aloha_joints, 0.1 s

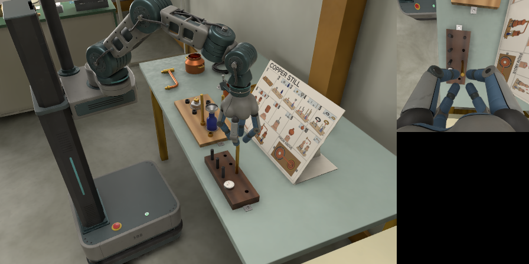R joints 89 -33 43 73 -1 64 -9, 331 -563 905, 1 0 -100, 68 -73 0, 27, tips 0 -23 157, 23 0 157, 0 23 157, -23 0 158. Torso joints 578. Base. Camera -124 -1236 1534, 34 72 -60, 89 -46 -4
[1.553, -0.573, 0.746, 1.269, -0.009, 1.123, -0.155, 0.17, 0.000, -0.023, 0.157, 0.023, 0.000, 0.157, 0.000, 0.023, 0.157, -0.023, 0.000, 0.158, 0.578, 0.000, 0.000, 0.000]

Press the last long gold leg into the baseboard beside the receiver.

[1.552, -0.575, 0.779, 1.289, -0.008, 1.071, -0.154, 0.17, 0.000, -0.023, 0.157, 0.023, 0.000, 0.157, 0.000, 0.023, 0.158, -0.023, 0.000, 0.157, 0.578, 0.000, 0.000, 0.000]
